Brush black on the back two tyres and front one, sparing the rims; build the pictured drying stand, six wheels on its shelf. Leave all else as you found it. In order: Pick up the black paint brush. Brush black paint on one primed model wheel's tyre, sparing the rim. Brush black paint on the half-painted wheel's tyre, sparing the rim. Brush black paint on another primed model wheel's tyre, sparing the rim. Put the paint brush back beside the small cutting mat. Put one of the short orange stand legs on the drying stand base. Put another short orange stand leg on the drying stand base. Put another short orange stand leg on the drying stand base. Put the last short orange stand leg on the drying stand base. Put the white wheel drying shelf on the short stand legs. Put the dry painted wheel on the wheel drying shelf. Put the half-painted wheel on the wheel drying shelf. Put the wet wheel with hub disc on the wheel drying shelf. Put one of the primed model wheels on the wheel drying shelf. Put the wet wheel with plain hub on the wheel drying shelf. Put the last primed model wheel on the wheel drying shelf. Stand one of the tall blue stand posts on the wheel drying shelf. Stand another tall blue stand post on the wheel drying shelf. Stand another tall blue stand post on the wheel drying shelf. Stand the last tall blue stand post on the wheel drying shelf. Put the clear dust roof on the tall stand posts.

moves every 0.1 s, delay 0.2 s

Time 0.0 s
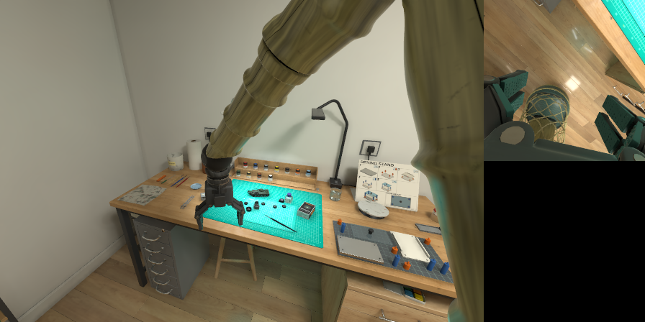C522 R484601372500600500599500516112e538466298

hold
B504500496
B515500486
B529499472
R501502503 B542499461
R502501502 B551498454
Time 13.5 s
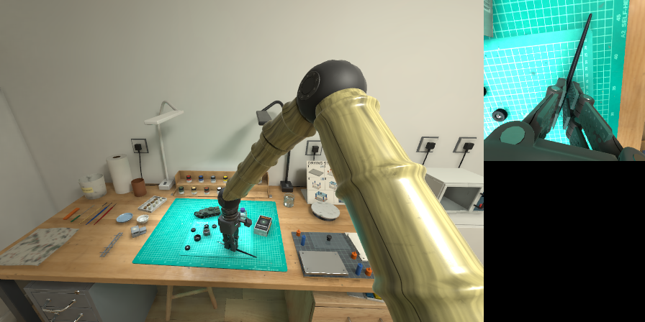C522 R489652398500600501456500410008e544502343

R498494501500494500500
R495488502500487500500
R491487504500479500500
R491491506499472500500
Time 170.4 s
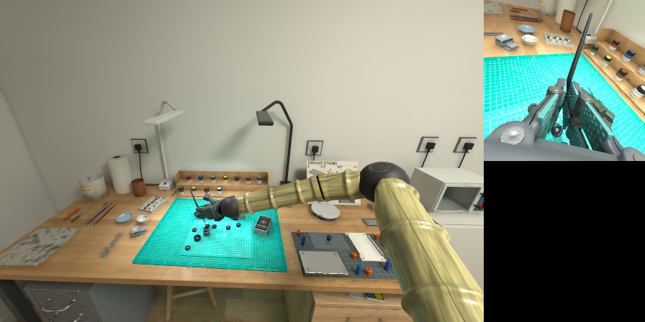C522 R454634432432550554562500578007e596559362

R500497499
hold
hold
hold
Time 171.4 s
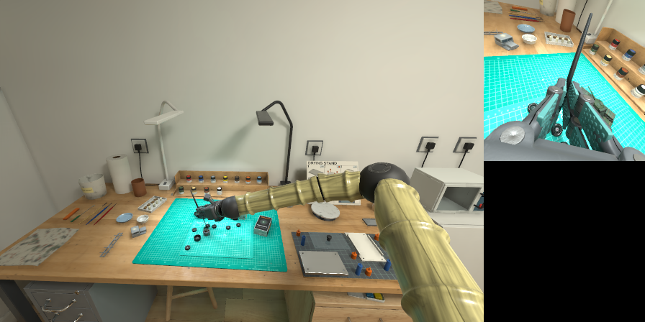C522 R454635432432550554562500578007e597560362

hold
hold
R498499501
R496499501
R497502501
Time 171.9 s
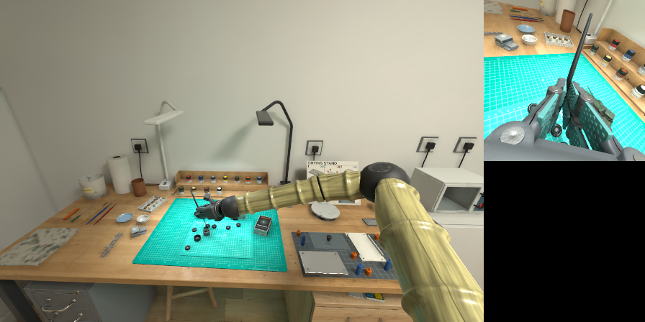C522 R454634432432550554562500578007e597559362

R499503500
R500500500
R500497500
hold
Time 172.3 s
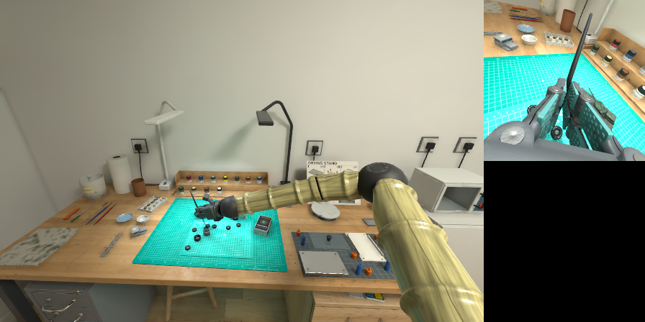C522 R453635432432550554562500578007e596560363

hold
hold
R501500499
R502500498
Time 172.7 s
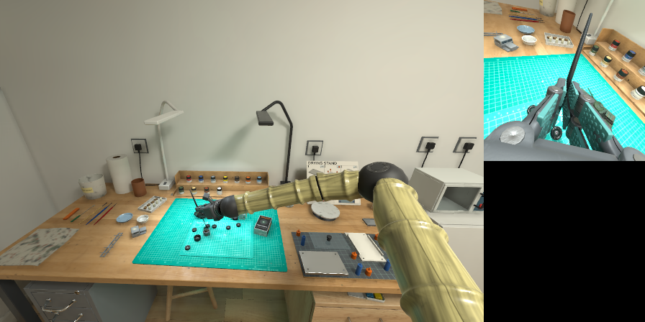C522 R453634433432550554562500578007e596559363

R501502498
R500503499
R500500500
R500497500
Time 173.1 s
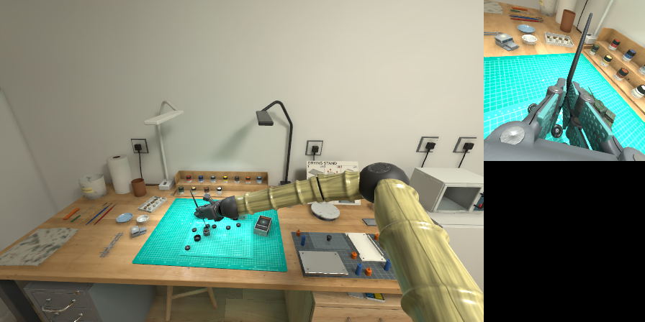C522 R454635432432550554562500578007e596560362

Re498497500
hold
hold
hold
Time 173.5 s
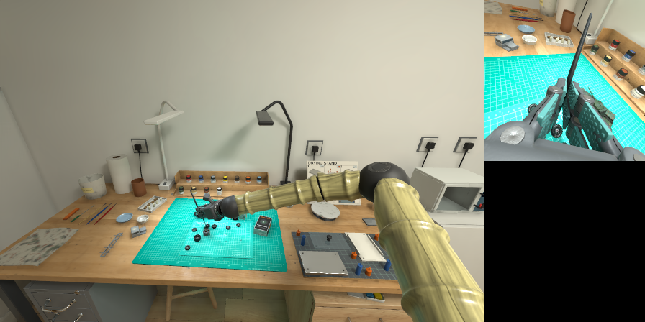C522 R454634432432550554562500578007e596559362

hold
R499499500
R499501500
R499503500
R500501500
R500497500
hold
